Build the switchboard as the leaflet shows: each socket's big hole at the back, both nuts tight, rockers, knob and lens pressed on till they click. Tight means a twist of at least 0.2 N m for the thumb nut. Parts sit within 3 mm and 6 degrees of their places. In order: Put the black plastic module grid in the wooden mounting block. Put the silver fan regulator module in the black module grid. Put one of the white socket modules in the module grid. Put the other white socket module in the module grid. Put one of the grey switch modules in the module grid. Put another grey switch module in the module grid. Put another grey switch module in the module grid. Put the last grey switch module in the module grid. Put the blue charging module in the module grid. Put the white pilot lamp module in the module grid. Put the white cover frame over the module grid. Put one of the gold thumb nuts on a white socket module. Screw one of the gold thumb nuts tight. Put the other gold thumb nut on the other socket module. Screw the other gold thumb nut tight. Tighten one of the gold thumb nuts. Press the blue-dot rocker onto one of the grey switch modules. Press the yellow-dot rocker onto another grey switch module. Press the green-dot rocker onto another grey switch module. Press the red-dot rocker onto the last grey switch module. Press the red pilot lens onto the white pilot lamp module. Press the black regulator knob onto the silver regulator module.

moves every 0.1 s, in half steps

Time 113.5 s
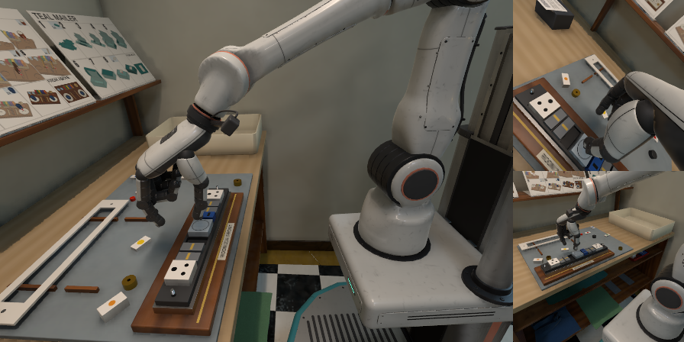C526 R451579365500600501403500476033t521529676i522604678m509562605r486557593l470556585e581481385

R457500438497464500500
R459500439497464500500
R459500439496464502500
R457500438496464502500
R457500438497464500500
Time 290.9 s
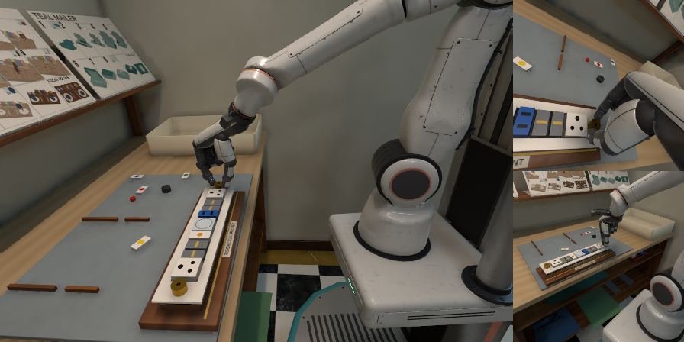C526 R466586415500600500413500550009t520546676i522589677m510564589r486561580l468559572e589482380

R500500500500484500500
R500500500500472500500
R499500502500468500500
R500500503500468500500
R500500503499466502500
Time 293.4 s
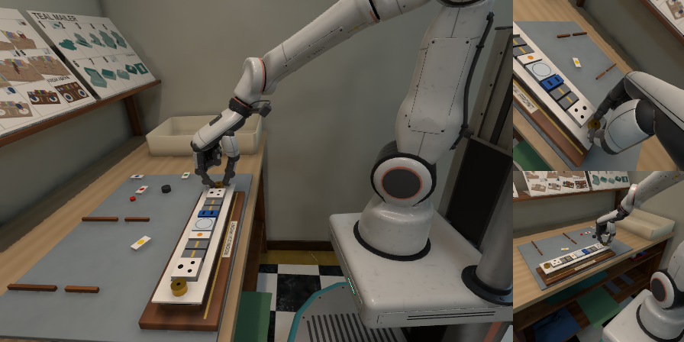C526 R466586415501600500402500479007t521547676i523587676m509564590r485561580l469559573e580481380

R499502502500546500500
R499500502502542501500
R500500503502540501500t510523492
R499500504503536500500
R499500504503534500500
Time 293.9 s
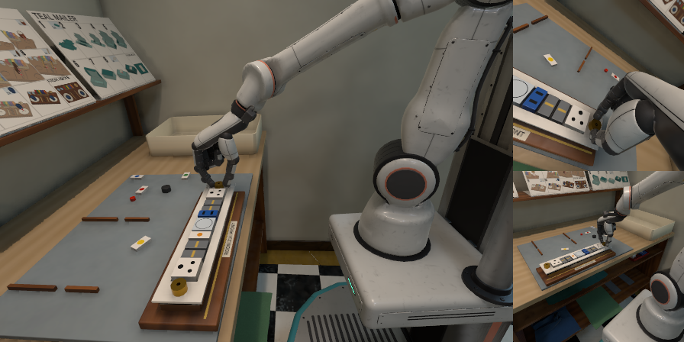C526 R466586414500600499402501519007t516548675i523588677m509564590r485561580l469559572e587482379

R500500503502536501500
R500500500500536500500
R497500498501534498500t511523493
R497500498503524500500
hold
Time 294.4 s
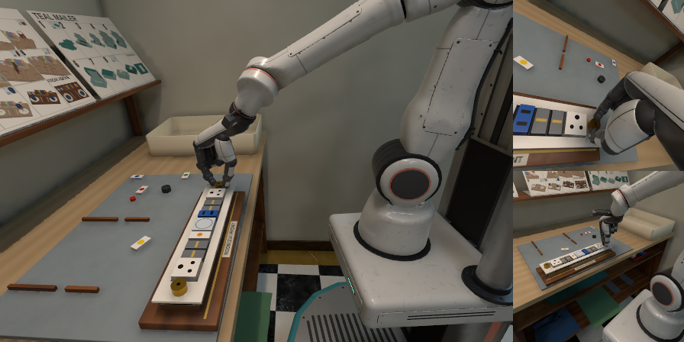C526 R466586415500600500413500549006t519548675i523587677m509564589r485561580l469559572e589482380

hold
R497500500500502500500t509520494i502485495
R497498500t504509498i501493498
R497496500t500499500i500501500
R499494502
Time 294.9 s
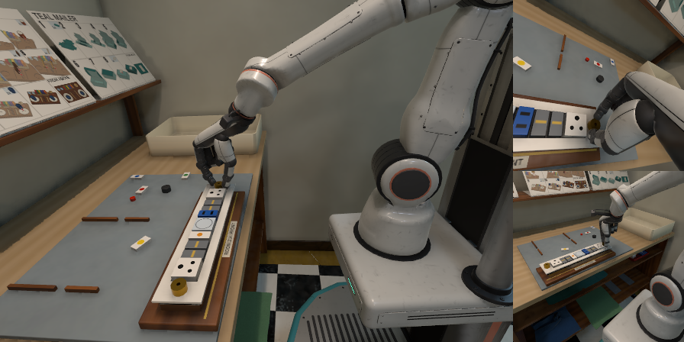C526 R465586415500600500413500550009t518546676i523589677m509564589r485561580l469559572e589482380

R500490500t501499500i500502500
R500486500t501499500i500502500
R500484500t500497499i500504500
R500484500500498500500t501491500i499506501m500499507r501497504l501498505
R500490500500484500500m500498510r501496506l500498504
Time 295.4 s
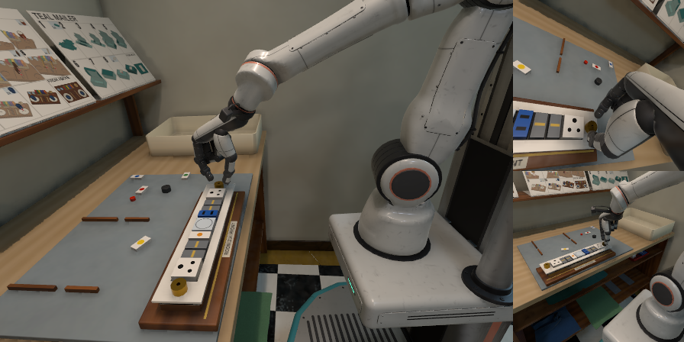C526 R465582415500600500412500548018t520540676i522595677m509562594r486559582l469558575e591483380

R502498501500470500500t502494501m500498510r500498508l501497508
R500500503500466500500m499500507r500499505l501499505
R500500503500466500500i499501500m499500503l501500504
R500500500498464499500m500500503r500500503l501500502
R500498500497464500500m500501503r500500503l501499503
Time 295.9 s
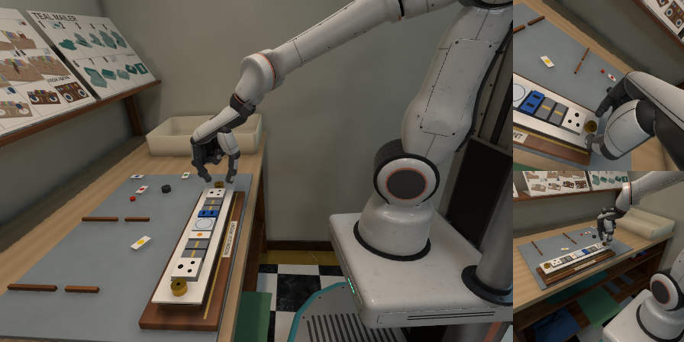C526 R465582415501600500401501517022t521536676i521597678m509561603r486557590l470556582e589482378

R500498503499462502500m500501503r500500503l500500502
R500500503499460502500r500500503l500500502
R500500500497458500500
R500500500498458499500
R499500502499462502500
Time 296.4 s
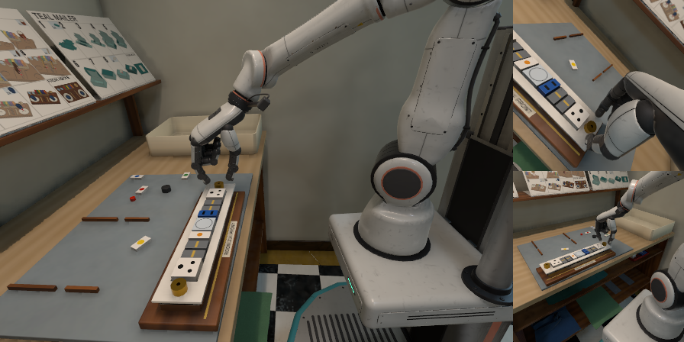C526 R465582415500600501402500478023t521536676i521597678m509562605r486557594l470556585e582481380

R499500502499478502500
hold
R503500500498500499500
hold
hold
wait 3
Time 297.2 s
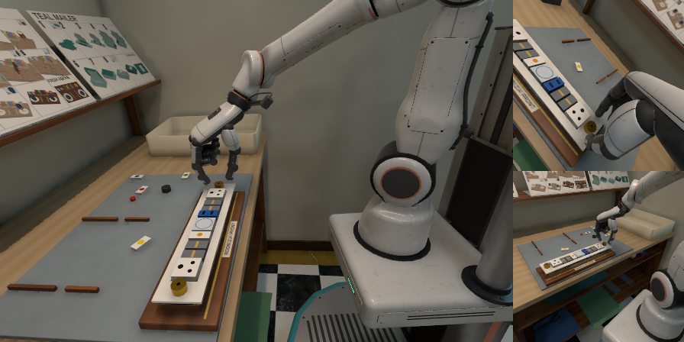C526 R465582415500600500404500472023t521536676i521597678m509562605r486557594l470556585e579481381

R503500500
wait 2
R500500500
hold
R500504500t500505500i500496500
R500508500
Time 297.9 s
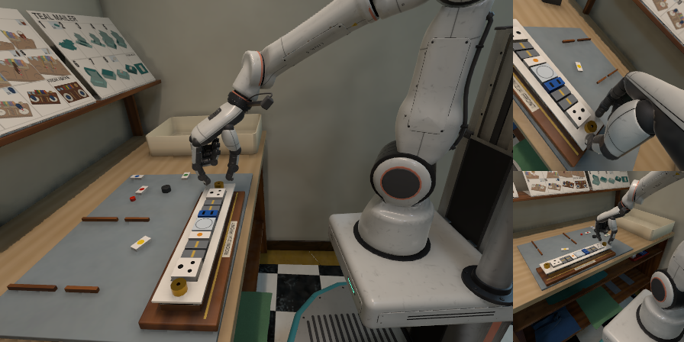C526 R466583415500600500404500472021t521537676i521597678m509562605r486557594l470556585e579481381

R500512500t500499500i500499500
R500514500t501505499i501494499m500500499r500500499l501500499
R502512501t500501500i500498500m499500500r499500500l501500500
R502510501t500505499i500496499m500500499r500500499l500500499
Rt501511497i501489497m500500496r500501496l500500497
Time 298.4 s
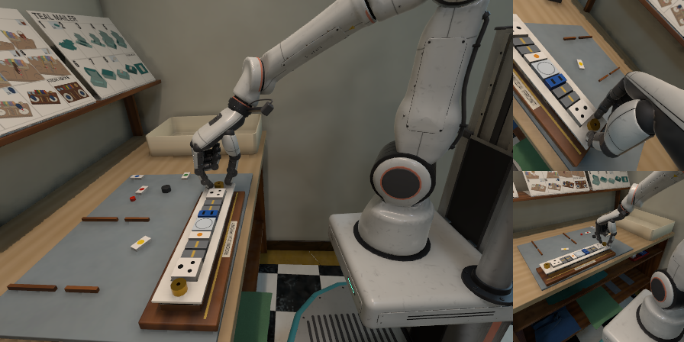C526 R465586415500600500404500472014t521542676i522592678m509562605r486557593l470556584e578481382

Rt500501500i500499500m500500501r500500501l500499500
Rt500502500i500498500m500500499r500500499l500500499
Rt500501500m500500495r500500496l501501496
Rm500500495r500500496l501501496
Rt500506499i500493499m500500496r500500496l501501497
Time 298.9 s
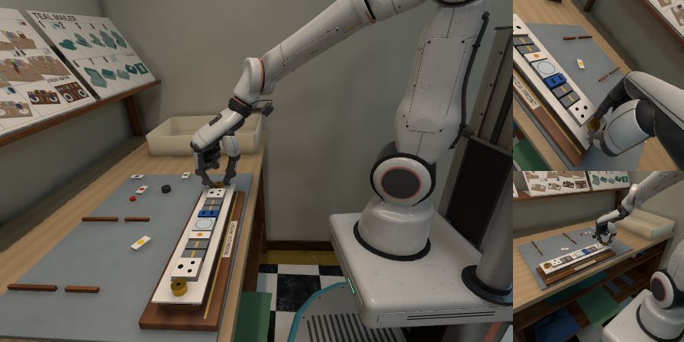C526 R465586415500600500404500472008t522545675i522588677m509562599r486557588l470556580e578481382

Rt501515496i502486496m500500496r500501496l500501497
Rt502520494i503480493m500500496r500501496l500501497
Rm500500496r500501496l500501497
Rt502521493i503480493m500500496r499501496l500501497
Rm500501496l500501497
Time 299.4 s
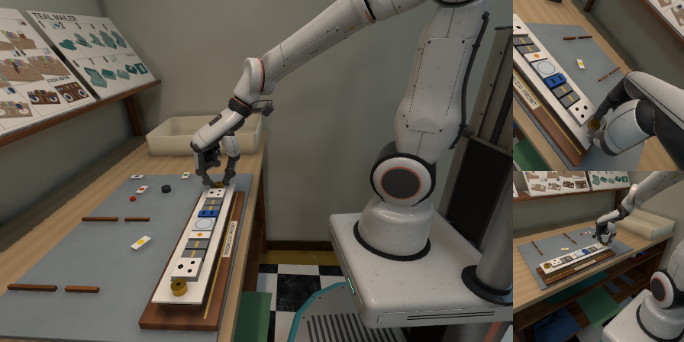C526 R465586415500600500404500472006t522547675i522586677m509562594r486558583l469558575e578481382

R501502498500512500500m500501497r499502498l500501498
R501502498500534500500m500502498
R503502500501546498500
R502502501501544498500r500502499
R502502501500542500500t507520494
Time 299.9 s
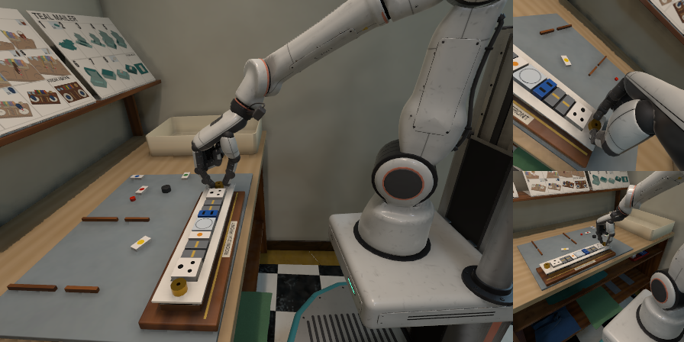C526 R466586414501600499400501500006t517548675i523586677m509564589r485560580l469559573e584481379

R502502501502540501500
R502502504503536500500t511521494
R502502504503534500500
R502502504501534498500t514521494
R503502502501536498500
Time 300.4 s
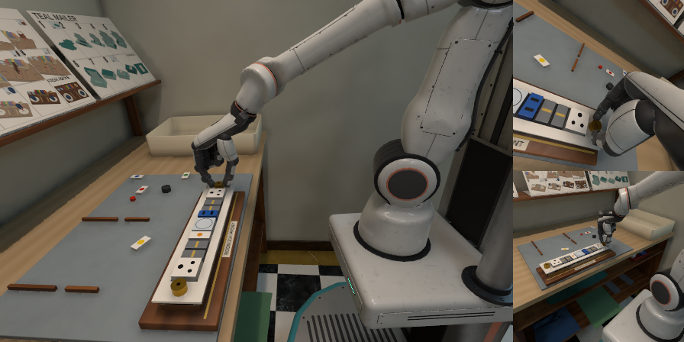C526 R465586414500600499405500532007t515547675i524586677m509564589r486561580l469559573e589482379

R503502505501536498500t514522493
R505502507503526500500
R503502505503514500500
hold
hold
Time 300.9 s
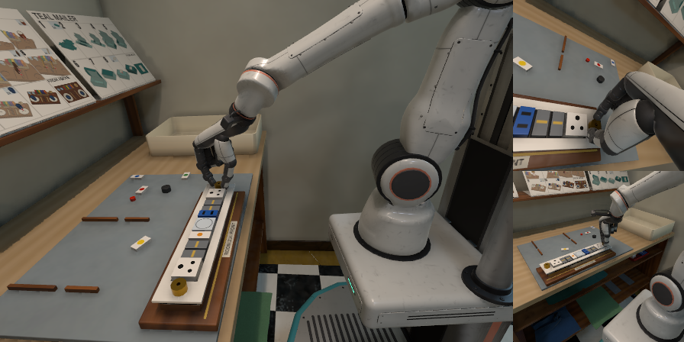C526 R465586415500600500413500549007t521547675i523586677m509564589r486561580l469559573e590482380

R502500501t505516495i502485495
Rt501505499i500495499
R502498501t500499500i500501500
R502496501t500499500i500501500
R502490501t500498500i500501500
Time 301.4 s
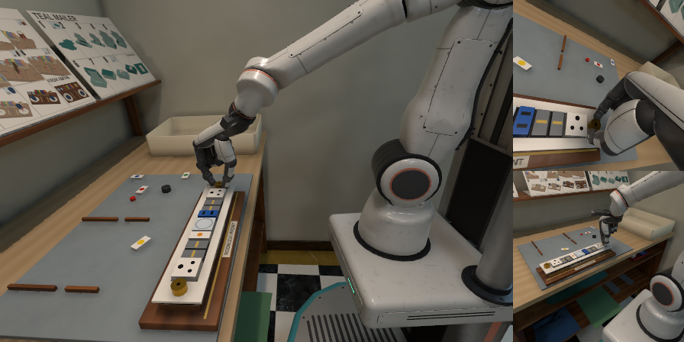C526 R466586415500600500413500549009t521546676i523589677m509564589r486561580l469559573e590482380

R500484500t500498500i500501500
R500472497t500496500i500503500
R498464486500496500500t501495500m500500503r500499502l500499502
R497474452500486500500t501495500i499503500m500497506r500497505l501497504
R494490417500478500500t500497501i499502501m500499508r500495506l501497505
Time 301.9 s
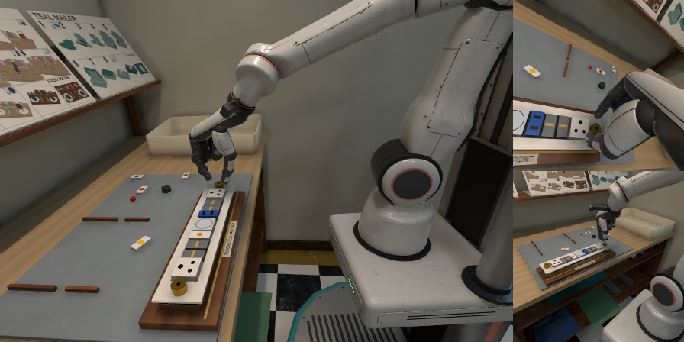C526 R465579407500600500410499544017t521540676i522593677m509562594r486559584l469557576e594483380

R493498398498472499500t500498501i499502501m500500504r500498508l502497505
R493498393498470499500i499501500m500500503l501499507
R491500391498470499500m500500503r500501505
R492500390497470500500r500500503l500501504
R493500393496468499500m499500503r500500503
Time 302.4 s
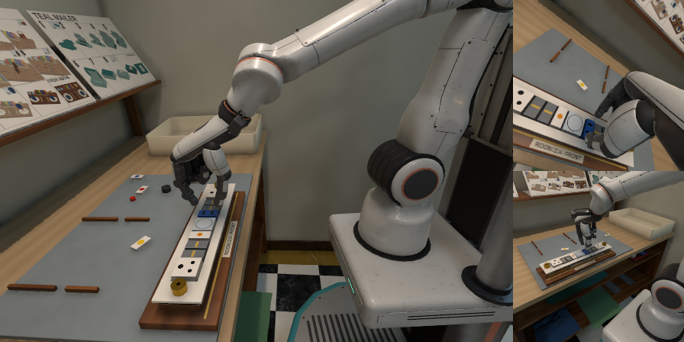C526 R463579378500600502402500518019t521538677i521595678m509562600r486557592l470555584e595484387

R493500393496468499500m499500503
R491502391496470499500m500500503r500500501
R491502391496470499500m500500503
R493500393494470501500m500500503
R493500393494470501500m500500503
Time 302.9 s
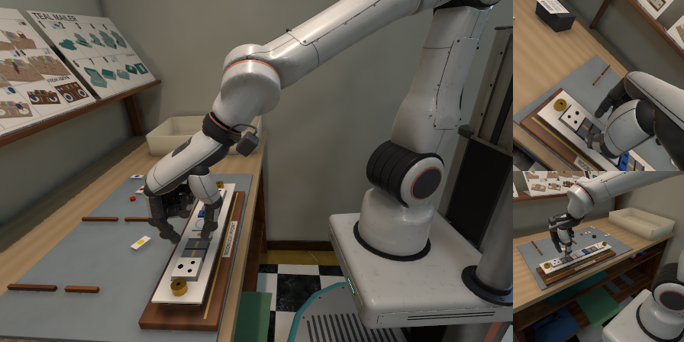C526 R461579349500600502401500489019t521538677i521595678m509562604r486557594l470556585e587482390

R493500395496470499500
R494504404497474500500
R496514434496482502500
R499524466494490501500
R500518490496496499500
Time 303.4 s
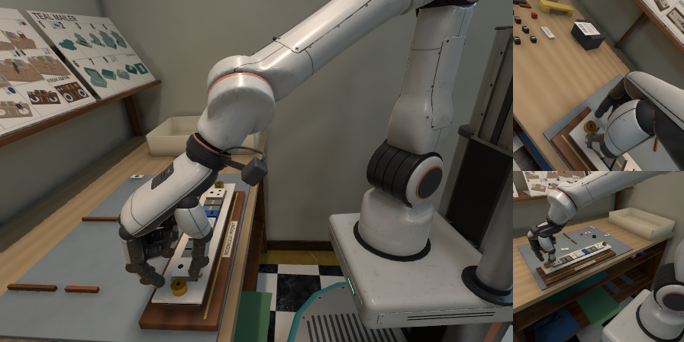C526 R460583331500600501404501472019t521538677i521595678m509562605r486557594l470556585e577481387

hold
hold
hold
hold
hold
R499498502
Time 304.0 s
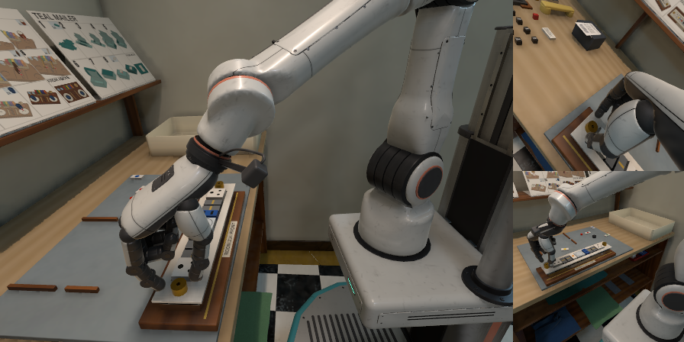C526 R460583331500600500404500472019t521538677i521595678m509562605r486557594l470556585e577481387

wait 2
R500500503
hold
Rt500502500i500498500
R502504501t500504499i500497499m500500499l501500499
R502510504t501510498i501491498m500500497r500500497l501500497
R502512504t500501500i500499500m499500500r500499500l501500500
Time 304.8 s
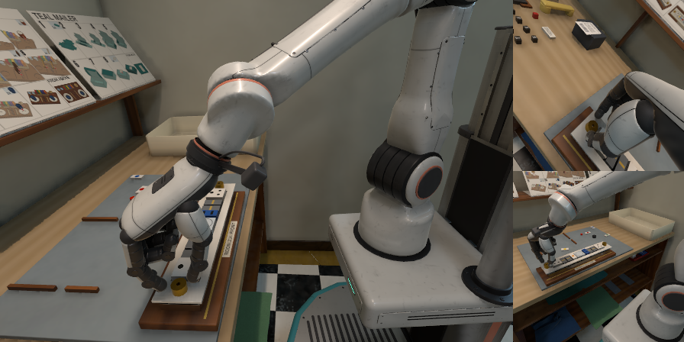C526 R460584331500600500404500472012t522543676i522591677m509561604r486557593l470556584e576481387

R502510501t500505499i500495499m500500499r500500499l500500499
R502508501t499495501i499503501m500500502r500500502l500500502
R502506501l500500501
hold
hold
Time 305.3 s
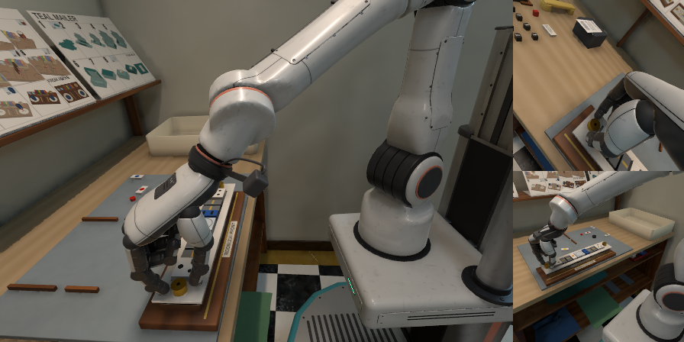C526 R460586331500600500404500472015t521540676i522592678m509561605r486557594l470556585e576481387

Rt501503500i500499500
Rt500505500i500497500
Rt500505500
Rt500504500i500496500
R502502501500502500500t500499500i500496500
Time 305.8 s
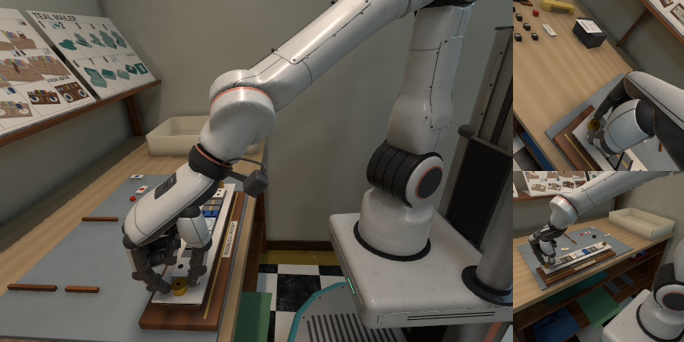C526 R460586331500600500404500472009t521545677i522590678m509561605r486557594l470556585e576481387

R502502501500516500500i500496500
R502502501500532500500t501509498i501493498m500501499r500500498l500500499
R502502501501540498500t502519495i503484495m500500496r500500496l501500496
R502502501501548498500t503525492i504477492m500499495r500500496
R500502503501552498500m500500495r500500496l501501496
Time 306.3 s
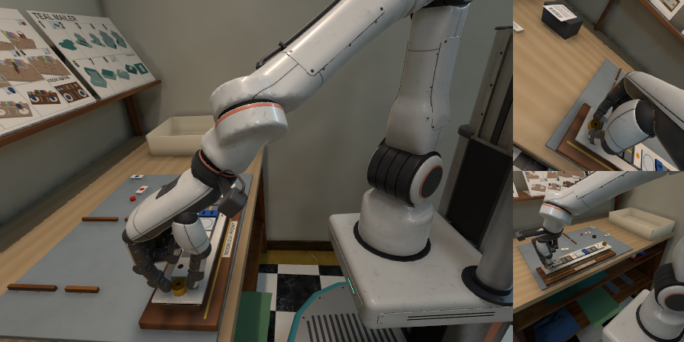C526 R460586331500600499400500506006t519547676i523587678m509561601r486557590l470556581e574481386

R500502503503552500500t505524492i503477492m500500495r500500496l501501496
R500502503503554500500m500500496r500500496
R502502501501554498500t507524492m500500496r500501496l500501497
R502500501501546498500m500500496r500501496l500501497
R502500501501526498500t510524493m500500496r500501496l500501497
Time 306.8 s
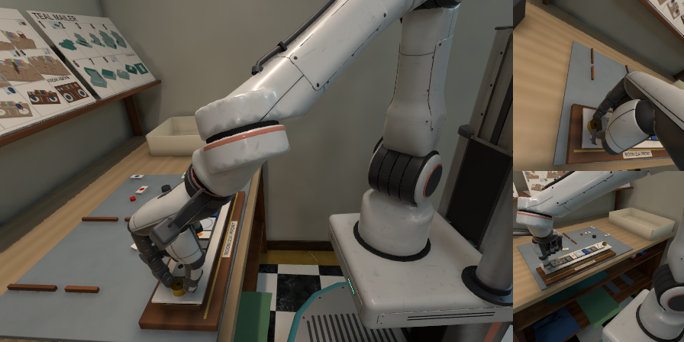C526 R460586331499600499412500547005t515548675i523586677m509562594r486557584l470558576e566481380

Rt512524493m500500496r499501497l500501497
hold
R502500501501500498500t513524492m500502498r499502498l500501498
R502502501501506498500
R502502501500518500500
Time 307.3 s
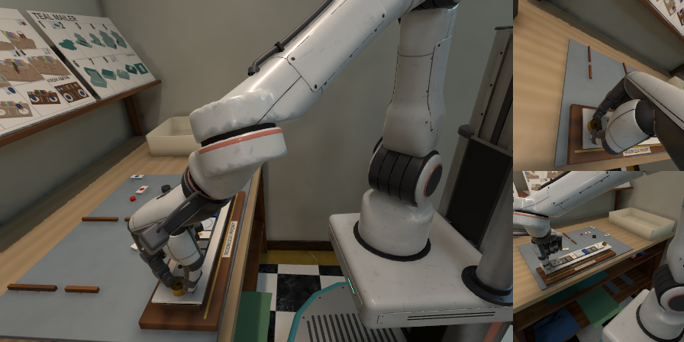C526 R460586331500600500415500552006t515548676i524586677m510564590r486559580l469559572e565481379

R503502500500530500500t514524492i502480492m500501499r500502499
R503502500501534498500
R503502500501530498500t516524492
hold
hold
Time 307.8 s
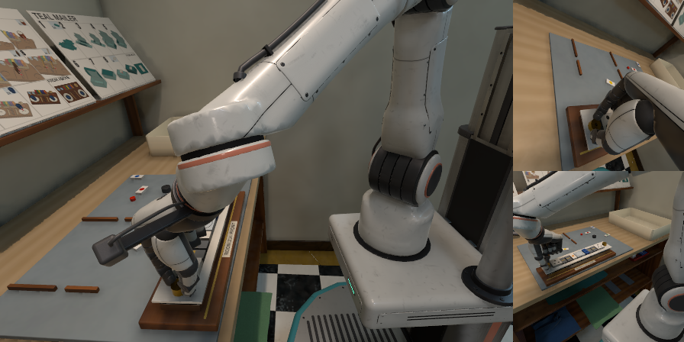C526 R460586331500600500427499568006t515548676i524587677m510564589r486561579l469559572e560482374

R503500502t514520494i501482494
R503498502t506508498i500492498
R503494502t500499500i500501500
R503488502498504499500
R503482502t500499500i500501500
R502476501t500498500i500501500
